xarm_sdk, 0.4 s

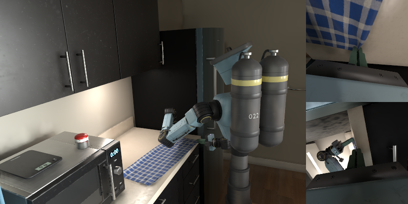R 348 98 915, 82 56 -14, -12 -7 -99, 3. L 507 220 926, 14 -21 -97, 82 57 0, 4. Camera -1141 861 1678, 93 -27 -26, -30 -95 -7
right.set_servo_cartesian([347.9, 98.1, 915.4, -97.9, 0.5, -55.5])
right.set_gripper_position(20)
left.set_servo_cartesian([507.0, 220.0, 926.4, 180.0, 14.6, 124.9])
left.set_gripper_position(30)

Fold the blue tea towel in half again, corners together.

right.set_servo_cartesian([353.9, 102.2, 956.2, -97.2, -8.5, -54.2])
right.set_gripper_position(2)
left.set_servo_cartesian([505.3, 223.0, 965.1, 179.3, 19.0, 124.6])
left.set_gripper_position(0)
